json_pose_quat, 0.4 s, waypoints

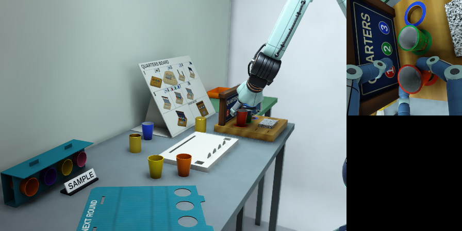R 408 -89 90, 40 -57 -72, -41 59 -70, 43, tips 0 -29 147, 25 14 147, -26 15 147. Base. Camera 129 1127 398, 40 -88 -26, -91 -42 1
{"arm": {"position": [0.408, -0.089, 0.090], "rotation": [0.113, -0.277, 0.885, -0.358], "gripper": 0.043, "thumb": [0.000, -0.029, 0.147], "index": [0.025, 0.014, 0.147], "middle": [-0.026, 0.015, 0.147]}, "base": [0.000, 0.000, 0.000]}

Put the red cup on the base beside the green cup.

{"arm": {"position": [0.410, -0.090, 0.076], "rotation": [0.114, -0.277, 0.885, -0.358], "gripper": 0.027, "index": [0.016, 0.013, 0.144], "middle": [-0.017, 0.014, 0.145]}}
